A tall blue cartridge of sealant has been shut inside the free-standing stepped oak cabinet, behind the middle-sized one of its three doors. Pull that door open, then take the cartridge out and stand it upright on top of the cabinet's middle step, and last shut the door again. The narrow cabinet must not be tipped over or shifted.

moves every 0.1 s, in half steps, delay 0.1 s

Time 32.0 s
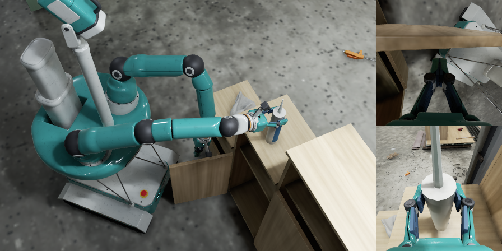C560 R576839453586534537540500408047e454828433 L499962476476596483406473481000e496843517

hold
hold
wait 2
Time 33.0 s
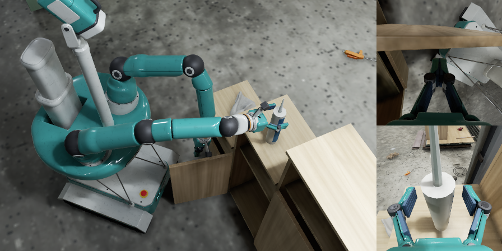C560 R576839453586534537540500408080e454828433 L499962476476596483406473481000e496843517

hold
hold
R498496503
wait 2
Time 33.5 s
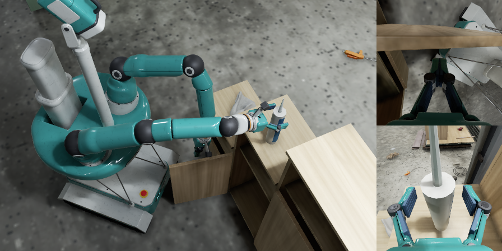C560 R576840453586534537540500408080e454828433 L499962476476596483406473481000e496843517

hold
R483490492 L503496487497500498500
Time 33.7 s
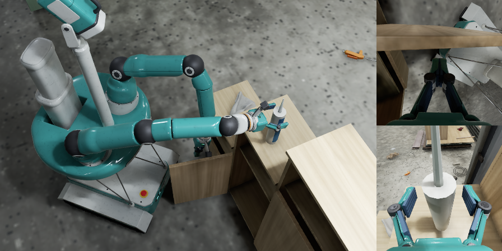C560 R576839453586534537540500408080e454828433 L499962476476596483406473481000e496843517

R465484486 L505496471495502494500
R454478482 L504496465495504494500
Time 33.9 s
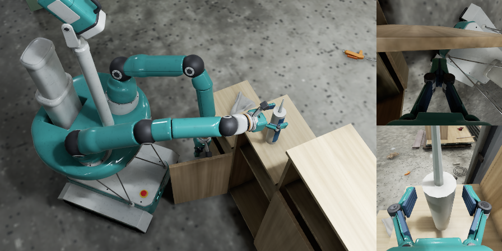C560 R575839453586534537540500408080e453826432 L499962475477596482405473481000e496843516

R450478479 L506498464495504494500
R444476477 L509498459495504491500
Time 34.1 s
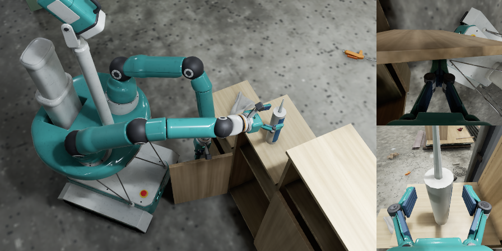C560 R570837451586534537539500408080e448819429 L499962471479596481405475483000e496843514

R437474474 L510496455494504488500
R431470471 L514496450495508486500
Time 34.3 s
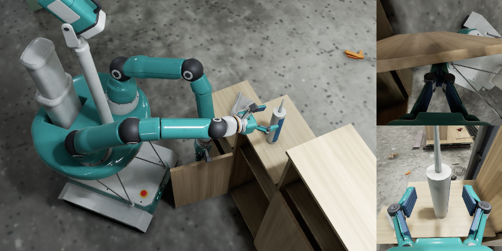C560 R564835448586534537539500408080e442813426 L501962467481596479404478485000e495843511

R430470473 L518498448495514484500
R440474476 L521498448498518480500
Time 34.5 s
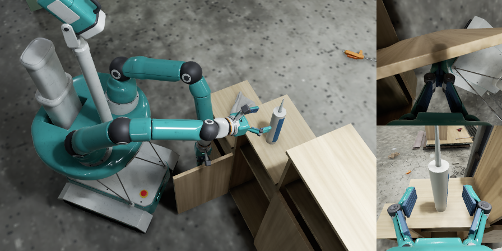C560 R557832445587534537539500408080e434807423 L502962461486596478402483488000e494844508

R454480482 L524496450501520476500
R476490492 L530496452503522474500
